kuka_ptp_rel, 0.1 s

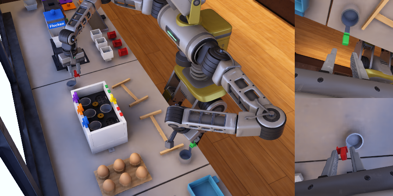R joints 98 49 -116 88 -84 69 -61, 487 -287 91, 0 0 -100, 99 14 0, 28. L joints 107 93 -120 134 -76 99 53, 179 326 142, -49 -10 -87, 20 -98 0, 33. Torso joints 406. Base. Camera 629 900 1070, -29 -64 -71, -91 41 0

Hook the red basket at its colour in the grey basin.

R: PTP_REL {A1 0.08, A2 0.01, A3 0.02, A4 -0.01, A5 0.03, A6 0.12, A7 -0.02}
R: GRIP(0.0)
